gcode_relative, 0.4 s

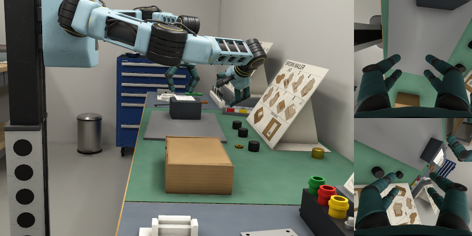R 571 -110 162, 0 77 -64, -44 58 69, 65, tips 19 -41 132, 19 41 131, -19 40 131, -19 -40 131. L 421 -11 160, -7 0 -100, 100 0 -7, 48, tips 18 32 131, 19 -32 131, -19 -33 131, -19 32 131. Base. Camera 109 -1336 357, 22 95 -22, 98 -21 4

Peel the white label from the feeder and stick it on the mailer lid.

T1 G91 G1 X-0.1 Y0.9 Z0.2 A0.0 B0.0 C0.0 S65.5
T2 G91 G1 X-0.1 Y0.9 Z0.1
M100 (base) 18.9 101.4 2.6
